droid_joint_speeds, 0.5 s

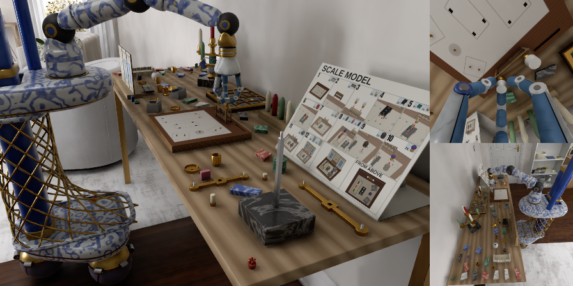R joints 33 65 -10 45 8 70 -56, 558 -401 876, 0 0 -100, 96 27 0, 23, tips 0 -19 147, 17 10 147, -17 10 146. Torso joints 537. Base. Camera 56 -1485 1231, 35 84 -40, 92 -39 0

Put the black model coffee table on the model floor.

[0.00, -0.01, 0.00, 0.00, 0.00, 0.01, 0.00, 0.73, 0.000, -0.017, 0.000, 0.013, 0.007, -0.002, -0.015, 0.007, 0.000, 0.000, 0.000, 0.000, 0.000]
